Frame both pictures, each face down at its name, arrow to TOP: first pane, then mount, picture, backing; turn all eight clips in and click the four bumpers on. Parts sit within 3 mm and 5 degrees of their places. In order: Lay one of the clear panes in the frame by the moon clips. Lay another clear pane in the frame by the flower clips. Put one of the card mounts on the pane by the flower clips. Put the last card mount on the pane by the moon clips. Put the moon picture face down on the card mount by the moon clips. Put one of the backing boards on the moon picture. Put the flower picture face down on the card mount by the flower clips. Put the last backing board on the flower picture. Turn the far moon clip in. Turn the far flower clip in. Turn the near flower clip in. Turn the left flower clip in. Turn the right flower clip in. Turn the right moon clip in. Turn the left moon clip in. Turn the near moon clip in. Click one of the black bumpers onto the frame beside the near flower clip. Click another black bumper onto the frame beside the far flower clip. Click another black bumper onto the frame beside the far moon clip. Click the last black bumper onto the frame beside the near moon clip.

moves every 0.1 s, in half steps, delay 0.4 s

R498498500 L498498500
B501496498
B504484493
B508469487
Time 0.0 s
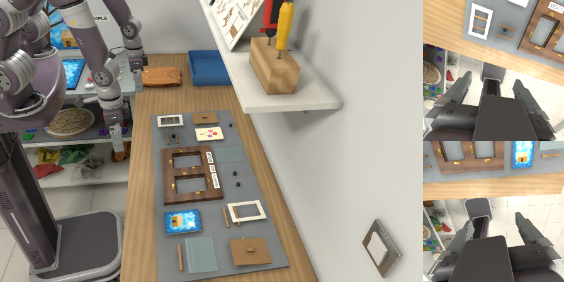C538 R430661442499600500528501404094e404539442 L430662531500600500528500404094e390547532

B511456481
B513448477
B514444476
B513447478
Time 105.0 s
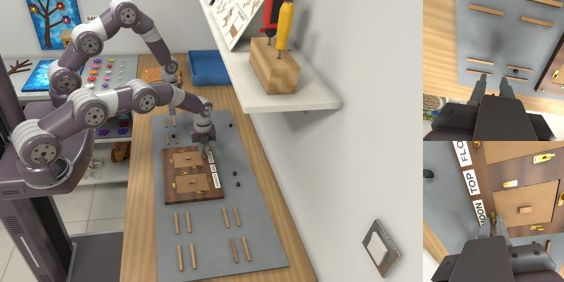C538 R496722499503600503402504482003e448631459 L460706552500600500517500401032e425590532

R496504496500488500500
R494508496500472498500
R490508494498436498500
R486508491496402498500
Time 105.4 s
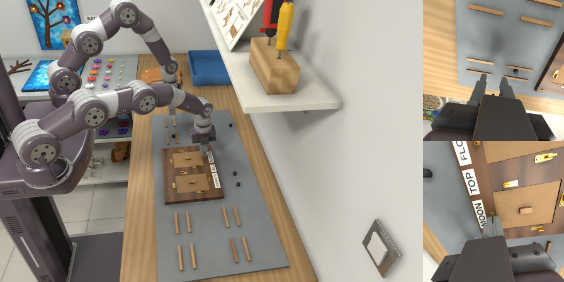C538 R496722499503600503402503481003e448631459 L459706551500600500517500401032e425590532

R485508487494386496500
R487508485494382496500
R491508484494384496500
R495508484496388498500
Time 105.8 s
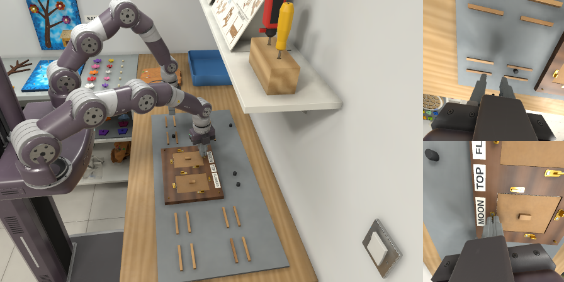C538 R495722499503600503413504451003e448631458 L459706551500600500517500401032e425590532

R497508486496408498500
R500508490498432498500
R500508494498462498500
R500508498500486498512
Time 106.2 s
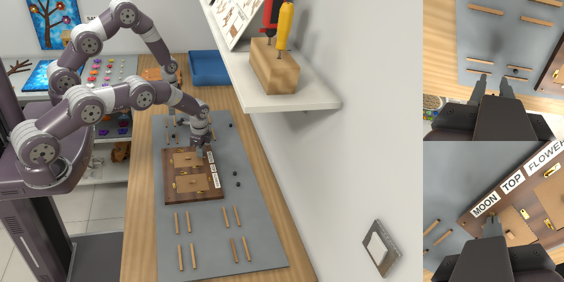C538 R493722496503600503478504403003e447627458 L459706551500600500517500401032e425590532

hold
hold
hold
R498496496
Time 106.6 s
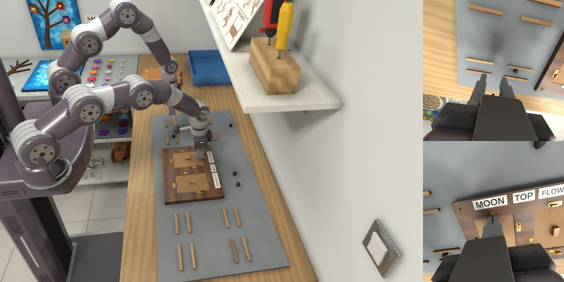C538 R493722494503600503519502402005e447626457 L459706551500600500517500401032e425590532

R500486490500510500500
R503474482500524500500
R509476468500548502500
R512484453502570502500
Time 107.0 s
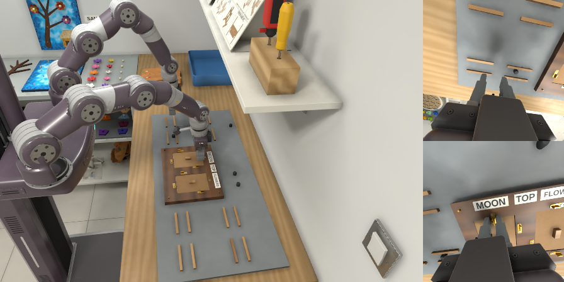C538 R493723495503600503519502402015e447626457 L460706551500600500517500401032e425590532

R516488441502586502500
R517490437500594502500
R517492435500598502500
R517492435502598502500
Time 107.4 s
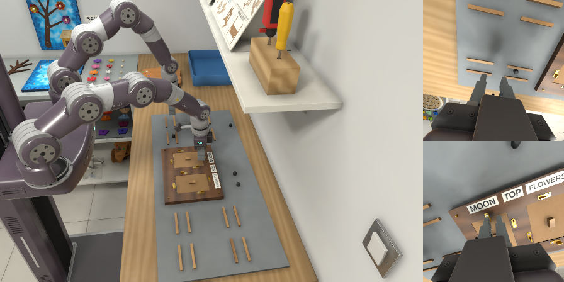C538 R495720489503600502487502401015e448622454 L459706552500600500517500401032e425590532

R517494439502592502500
R516496445500582502500
R512498455500566502500
R507498468500550502500
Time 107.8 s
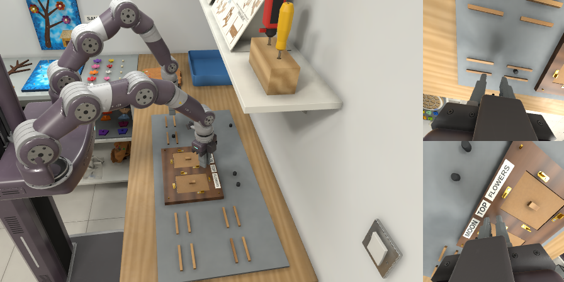C538 R499718477502600501432502427015e450619449 L460706551500600500517500401032e425590532

R503498482500528500500
hold
hold
hold
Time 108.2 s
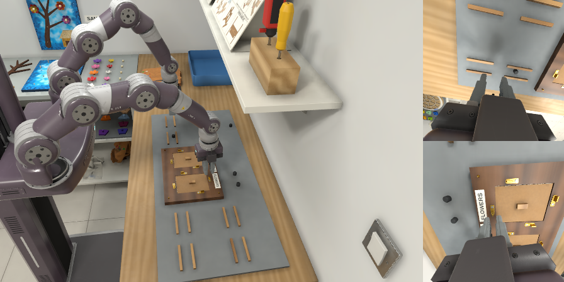C538 R502718467501600500403501474015e453617442 L460706551500600500517500401032e425590532

hold
hold
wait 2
R498512498502502502500
R498524496502502504500
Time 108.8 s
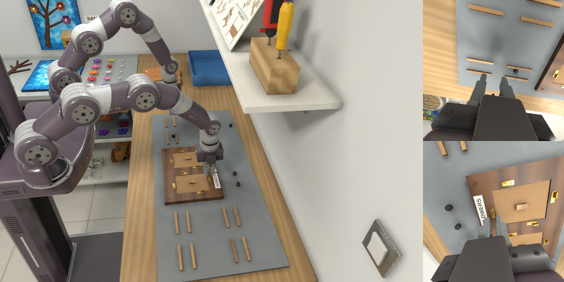C538 R503718466501600500402501482015e453617441 L460706551500600500517500401032e425590532

R500524496
R500516498500500502486
R498508500
hold
hold
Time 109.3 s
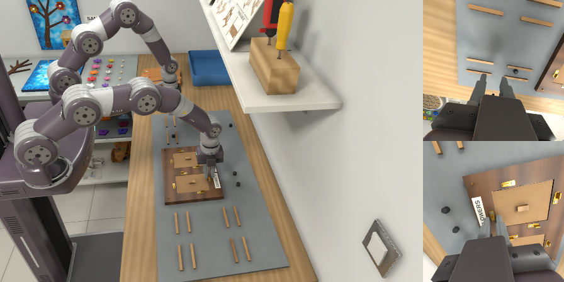C538 R502721465499600501402499482015e454620441 L459706551500600500517500401032e425590532

R496500498500498500500
R496504498500488500500
R494508498500472500500
R490508494500436500500
R486508493500402500500
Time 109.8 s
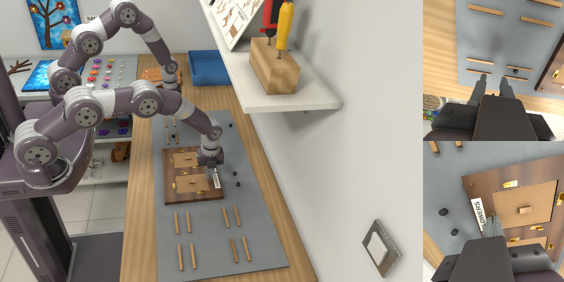C538 R503723466498600501402498482003e455622441 L459706551500600500517500401032e425590532

R486508489500386502500
R487508487500382502500
R489508484500382502500
R493508484500388500500
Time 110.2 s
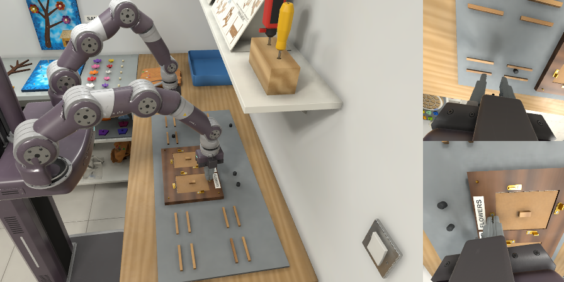C538 R502723465499600501408499460003e454621441 L459706551500600500517500401032e425590532

R495508486500408500500
R498508490500432500500
R498508494500462500500
R498508498500486500512
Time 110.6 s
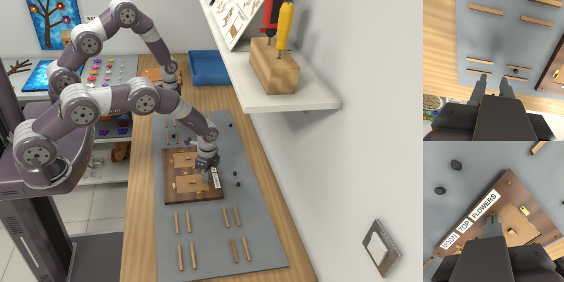C538 R500723462499600501477500403003e454619440 L459706551500600500517500401032e425590532

hold
R500502500500498500500
hold
R496500498500502500500
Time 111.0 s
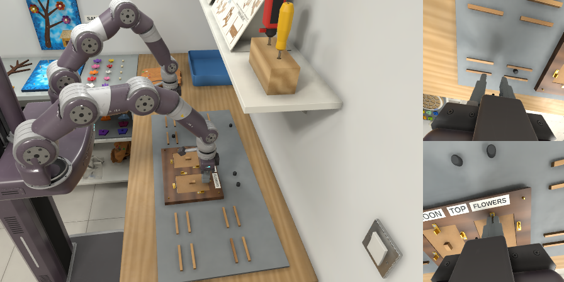C538 R499723461499600501517501402005e454619439 L459706551500600500517500401032e425590532

R490488496500510500500
R482478493500524500500
R470476489502546500500
R453484486502568500500
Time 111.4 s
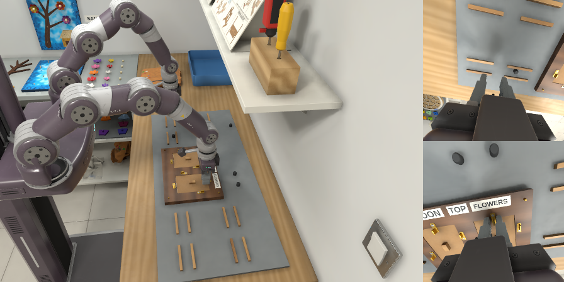C538 R499723461499600500518501402015e454619439 L460706551500600500517500401032e425590532

R443488482500586500500
R437490481500594500500
R435492481500598500500
R435492481500598500500
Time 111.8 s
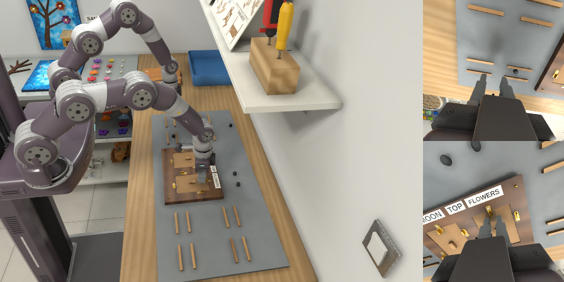C538 R495720459499600501493501400015e452614438 L460706551500600500517500401032e425590532

R439494481500592500500
R445496482500584500500
R457498486500568502500
R468498489500550502500
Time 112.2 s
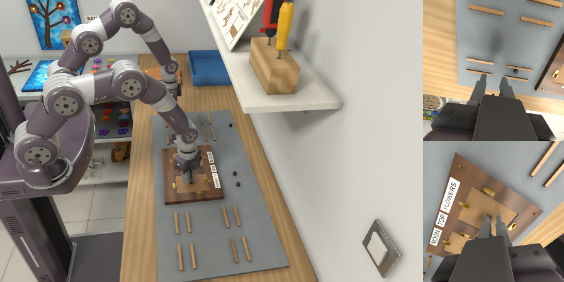C538 R480718455500600501425500434015e444603437 L459706551500600500517500401032e425590532

R482498493500528500500
R492500496
hold
hold
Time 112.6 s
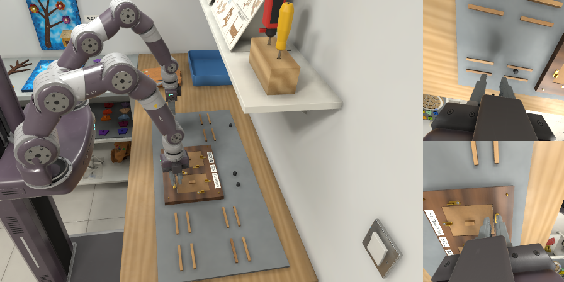C538 R472718452500600500403500475015e441600436 L459706551500600500517500401032e425590532

hold
hold
hold
R500510498500500502500
R500520496500500504500
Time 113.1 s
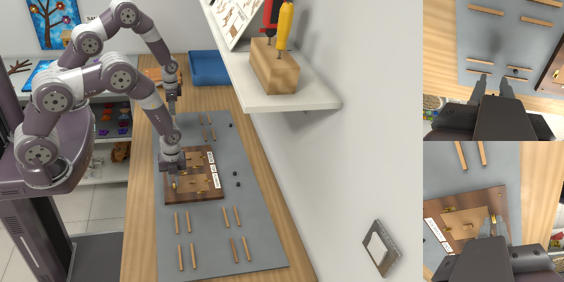C538 R470718452500600500402500483015e440599436 L460706551500600500517500401032e425590532

R500522496
R500514498502500500486
R498508498
R498502498500500500500
R498500498
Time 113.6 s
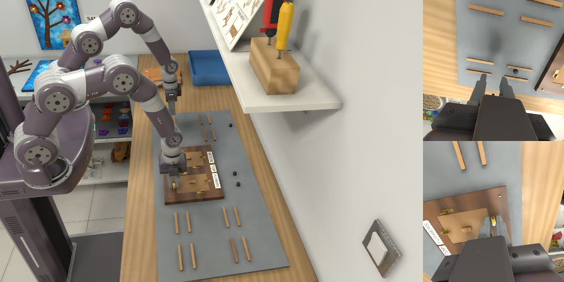C538 R470721451498600500402498482015e442602436 L460706551500600500517500401032e425590532

R498500498500498500500
R500504498500488500500
R502508500500472500500
R506508502500436500500
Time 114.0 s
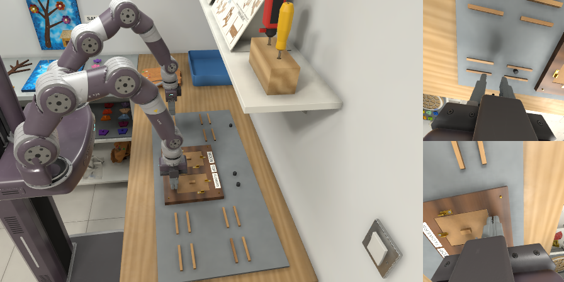C538 R470722451498600500402498482003e442603436 L459706551500600500517500401032e425590532

R510508506500402500500
R510508508502386500500
R508508512502384500500
R507508514502384500500
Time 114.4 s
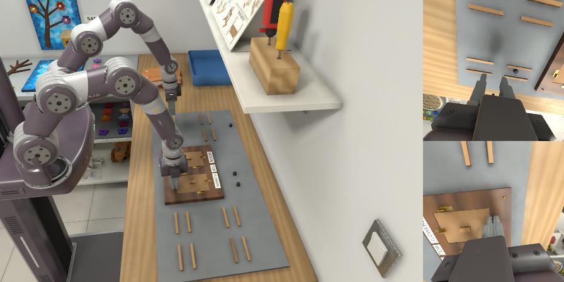C538 R471722452498600500408499460003e443603437 L459706551500600500517500401032e425590532

R505508514502388500500
R501508512502408500500
R500508510502434500500
R500508506502464500500
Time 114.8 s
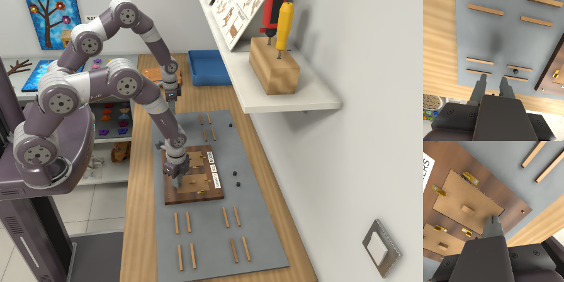C538 R473722454498600500468499405003e444605438 L459706551500600500517500401032e425590532

R500508502502486498512
R500508502
hold
hold
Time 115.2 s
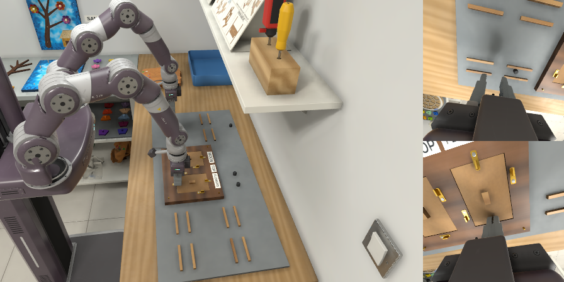C538 R473722456498600499515500401003e443605439 L459706551500600500517500401032e425590532

R498496500
R498484506
R503470518
R506470540
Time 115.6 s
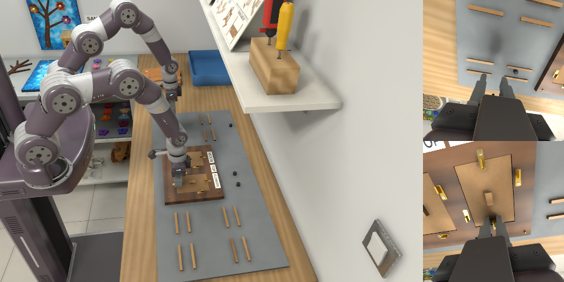C538 R474723456498600500518500402014e444606439 L460706551500600500517500401032e425590532

R511476560500502498500
R508486558
R506494544
R503496522
